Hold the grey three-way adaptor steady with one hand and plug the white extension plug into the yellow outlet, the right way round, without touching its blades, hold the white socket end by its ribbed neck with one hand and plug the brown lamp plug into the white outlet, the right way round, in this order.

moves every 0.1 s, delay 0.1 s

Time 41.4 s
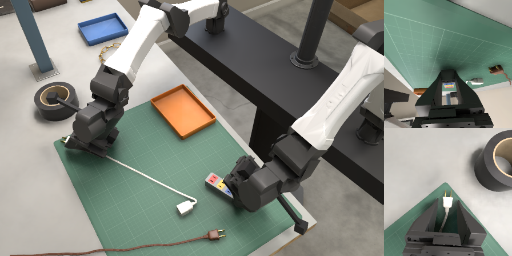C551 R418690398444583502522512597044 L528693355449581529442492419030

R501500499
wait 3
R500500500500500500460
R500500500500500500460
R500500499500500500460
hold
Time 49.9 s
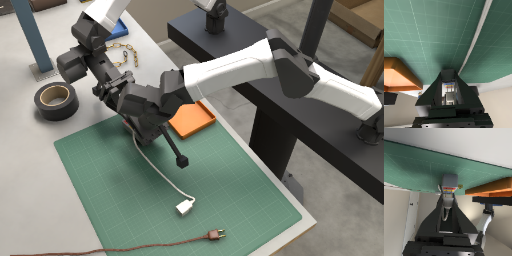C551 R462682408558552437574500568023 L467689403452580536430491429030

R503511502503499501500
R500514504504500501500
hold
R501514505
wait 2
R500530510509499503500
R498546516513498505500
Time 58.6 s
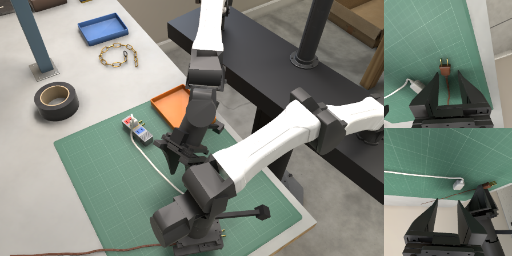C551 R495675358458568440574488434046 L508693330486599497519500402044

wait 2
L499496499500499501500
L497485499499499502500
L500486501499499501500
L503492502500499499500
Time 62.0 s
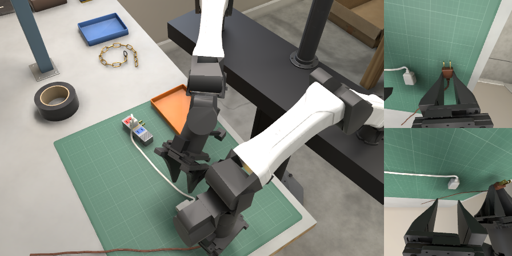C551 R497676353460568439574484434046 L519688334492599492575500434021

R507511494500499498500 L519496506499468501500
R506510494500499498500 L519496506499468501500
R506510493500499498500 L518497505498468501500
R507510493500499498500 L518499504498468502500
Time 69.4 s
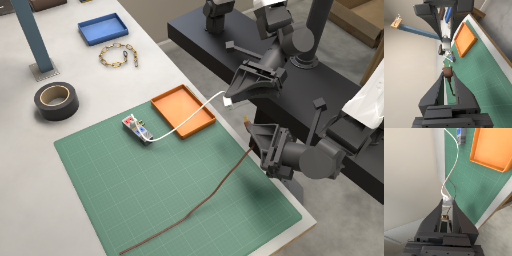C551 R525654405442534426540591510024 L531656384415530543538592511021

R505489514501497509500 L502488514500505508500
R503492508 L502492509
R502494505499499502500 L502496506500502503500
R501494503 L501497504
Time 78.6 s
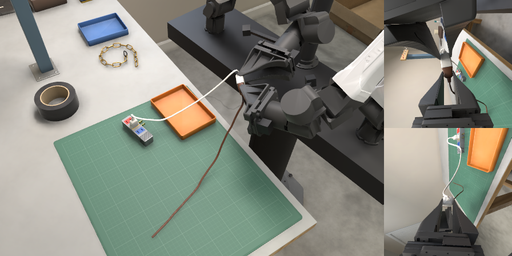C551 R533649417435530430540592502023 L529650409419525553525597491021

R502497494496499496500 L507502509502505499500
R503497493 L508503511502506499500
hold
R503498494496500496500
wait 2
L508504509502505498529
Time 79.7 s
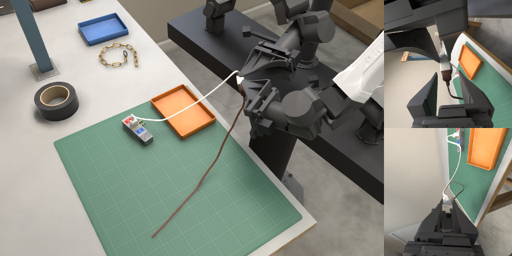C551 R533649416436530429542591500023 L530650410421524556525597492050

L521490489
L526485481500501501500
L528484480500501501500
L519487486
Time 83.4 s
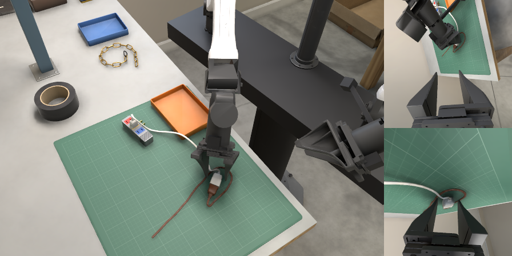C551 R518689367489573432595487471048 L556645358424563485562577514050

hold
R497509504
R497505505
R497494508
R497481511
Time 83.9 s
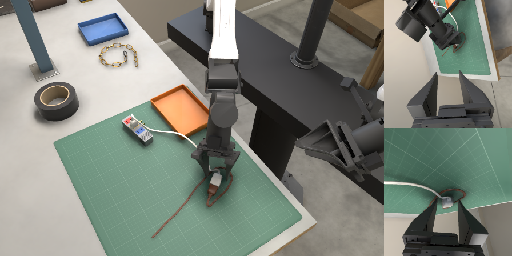C551 R518689367489573432595487471048 L556645358424563485562577514050

R498466512
R499454510
R498451508498501500500
R498454505
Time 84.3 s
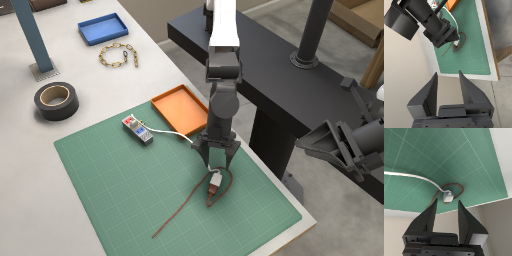C551 R518683371489576435595488470048 L556645358424563485562577514050

R500461503
R500470501
R499480500
R499486499
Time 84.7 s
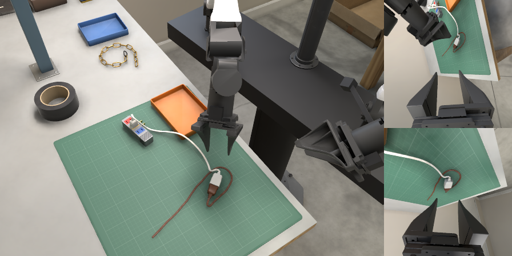C551 R518669374489575435595488470048 L556645358424563485562577514050

hold
hold
hold
hold
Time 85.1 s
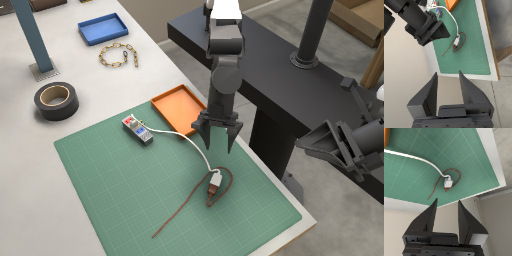C551 R518669374489576435595488470048 L556645358424563485562577514050

hold
hold
hold
hold
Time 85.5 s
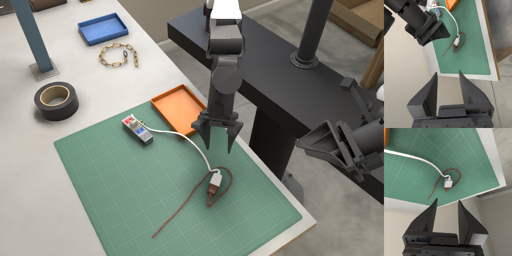C551 R518669374489576435595488470048 L556645358424563485562577514050

done
